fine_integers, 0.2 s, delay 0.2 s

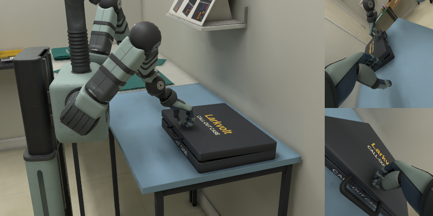R 401 26 890, 6 1 -100, 97 24 6, 3, tips 12 32 104, 18 47 106, 3 47 105, -10 48 102. L 294 347 930, 9 -15 -98, -49 85 -18, 52, tips 12 -7 105, 18 -72 105, 3 -72 105, -10 -72 102. Base. Camera 257 -1296 1484, 5 93 -37, 100 -6 -2
40119,2569,88995,19113,24416,614,268,1231,3182,10397,1751,4725,10556,319,4694,10502,-1022,4782,10196,29440,34704,92988,-7919,29827,-2658,5187,1223,-712,10474,1781,-7157,10508,334,-7163,10510,-1045,-7207,10238,0,0,0

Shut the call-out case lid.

40120,2533,87914,19126,24419,561,250,1290,3214,10505,1749,4719,10555,322,4723,10563,-1023,4775,10198,29549,34721,92951,-7925,29841,-2644,5220,1230,-690,10473,1777,-7142,10507,338,-7148,10512,-1041,-7194,10239,3,3,2
